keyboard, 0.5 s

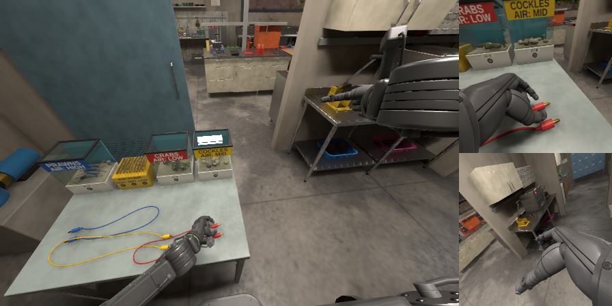R 265 153 349, -28 47 84, 96 10 26, 81, tips 13 -10 103, 18 89 104, 3 90 105, -11 90 102, -24 88 86. L -65 643 250, 54 81 22, 33 4 -94, 15, tips 13 -20 104, 13 -58 105, 5 -37 63, -8 -34 55, -18 -33 50. Base. Camera 683, 0 68 73, 100 0 0

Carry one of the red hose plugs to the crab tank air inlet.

L> a3 f27 w8 x1
